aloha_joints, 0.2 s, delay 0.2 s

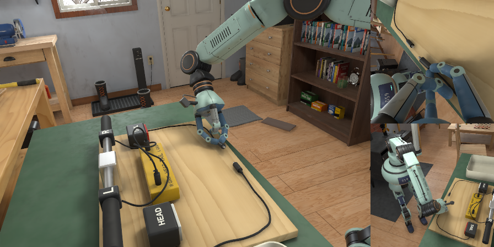R joints 5 62 57 34 86 38, 540 84 36, -39 59 -71, 40 -58 -71, 12, tips 0 28 101, 7 -1 142, -7 -2 142. Torso joints 288. Base. Camera 383 753 440, 32 -84 -45, -95 -31 -8
[0.096, 1.089, 1.002, 0.593, 1.508, 0.655, 0.09, 0.000, 0.028, 0.101, 0.007, -0.001, 0.142, -0.007, -0.002, 0.142, 0.288, 0.000, 0.000, 0.000]

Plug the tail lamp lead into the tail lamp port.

[0.090, 1.055, 1.012, 0.587, 1.520, 0.664, 0.12, 0.000, 0.028, 0.100, -0.011, -0.004, 0.131, 0.010, -0.004, 0.131, 0.288, 0.000, 0.000, 0.000]
